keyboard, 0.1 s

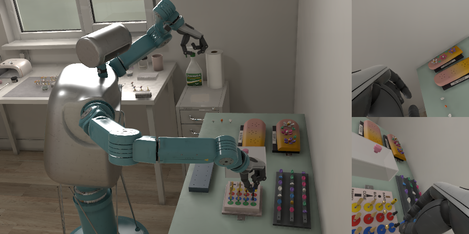R 170 800 1051, 5 100 3, 84 -6 55, 0, tips 15 37 124, 16 56 126, 6 44 71. L 29 543 1617, 0 100 0, -100 0 -9, 7, tips 18 -31 106, 18 -63 108, 7 -43 74. Base. Camera 879, -4 45 89, 100 9 0

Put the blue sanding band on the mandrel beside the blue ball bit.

R> a1 f2 w1
